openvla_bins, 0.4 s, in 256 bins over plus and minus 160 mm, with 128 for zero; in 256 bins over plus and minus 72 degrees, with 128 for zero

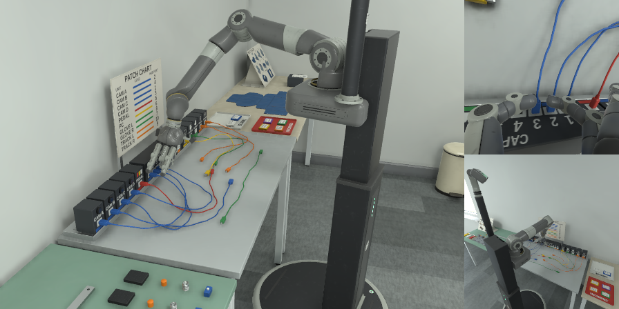R -271 53 1784, -19 95 23, -20 19 -96, 16, tips 0 -21 158, 30 123 158, 0 18 160, -30 120 161. Base. Camera 820, 1 -92 -40

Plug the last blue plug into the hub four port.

172 112 116 129 158 139 27 128 129 128 128 128 128 128 127 128 128 129 128 128 128 128
